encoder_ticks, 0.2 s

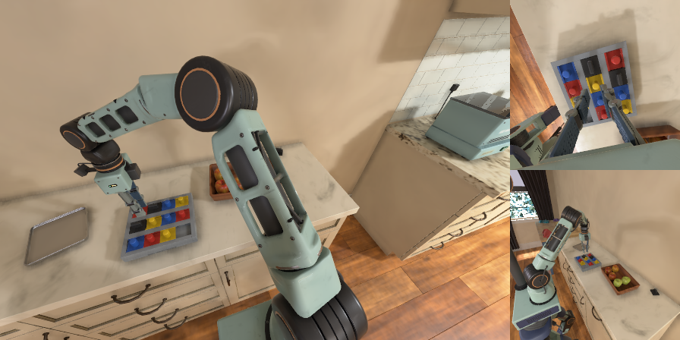R joints -13 40 41 84 -28 66 -32, 462 354 134, 1 0 -100, 100 1 1, 26. Torso joints 395. Base. Camera -1 110 637, 70 -22 -68, -30 -95 0
1903,2509,2516,3001,1729,2798,1683,26,395,0,0,2048

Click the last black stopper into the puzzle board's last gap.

1903,2508,2517,3002,1729,2797,1684,26,395,1,-28,2049
